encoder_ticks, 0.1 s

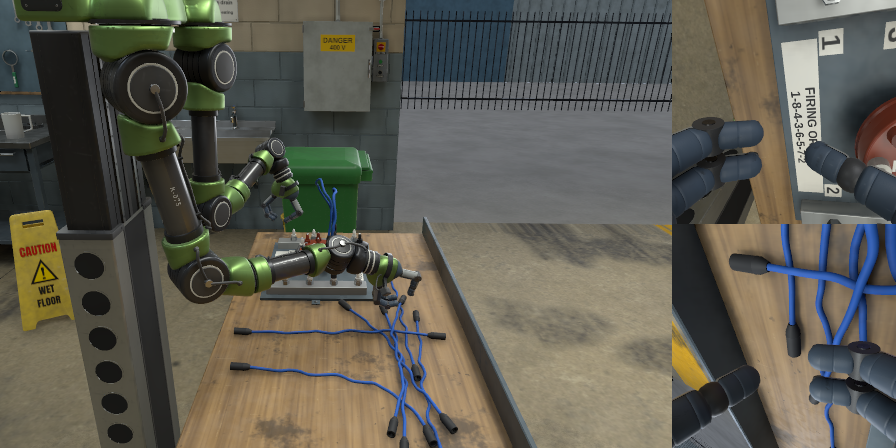R joints -34 4 85 -59 -30 -104, 594 51 92, 53 22 -82, -84 7 -53, 30, tips 0 -24 130, 12 23 130, -12 23 131. L joints 65 -12 125 31 -106 114, 228 466 146, -19 -3 -98, 96 -21 -18, 26, tips 0 22 129, 12 -21 131, -12 -21 131. Torso joints 733. Base. Camera 404 -1102 750, 1 93 -36, 100 0 1
1659,2091,3014,1382,1703,869,30,0,-24,130,12,23,130,-12,23,131,2793,1915,3465,2403,837,3351,26,0,22,129,12,-21,131,-12,-21,131,733,0,0,2048

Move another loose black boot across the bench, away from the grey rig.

1655,2108,3007,1433,1677,845,30,0,-24,130,12,23,130,-12,23,131,2793,1915,3464,2403,837,3350,26,0,22,129,12,-21,130,-12,-21,130,733,0,0,2048
